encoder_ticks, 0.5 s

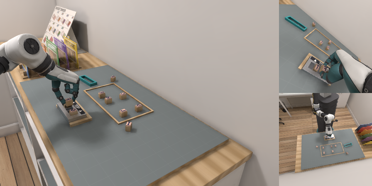R joints 3 13 106 -8 -78 35, 445 -344 73, 0 0 -100, 84 -54 0, 10, tips 16 29 124, 16 63 125, 7 45 63, -10 43 56, -22 41 51. Torso joints 448. Base. Camera -79 -830 440, 82 35 -45, 40 -92 2
2081,2191,3255,1958,1160,2443,10,16,29,124,16,63,125,7,45,63,-10,43,56,-22,41,51,448,0,0,2048

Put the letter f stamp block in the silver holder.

2075,2185,3232,1951,1188,2447,0,18,48,118,19,45,119,7,45,63,-10,42,56,-21,41,51,448,0,0,2048
